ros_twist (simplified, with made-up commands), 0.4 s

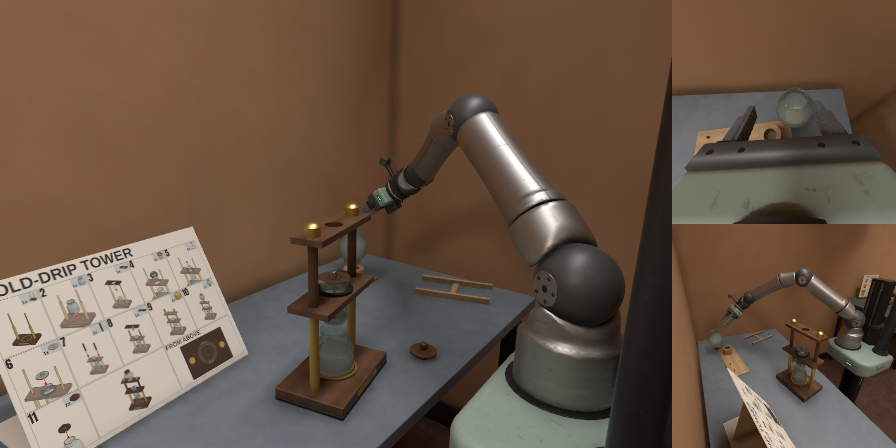R 707 -409 202, 79 4 -62, 4 -100 -1, 81. Base. Camera -99 708 550, 61 -75 -27, -77 -63 0

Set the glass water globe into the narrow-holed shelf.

twist: {linear: {x: 0.020, y: -0.040, z: -0.019}, angular: {x: -0.02, y: -0.06, z: -0.10}}
gripper: {position: 0.081}
cmd_vel: {linear: {x: 0.000, y: 0.000}, angular: {z: 0.000}}
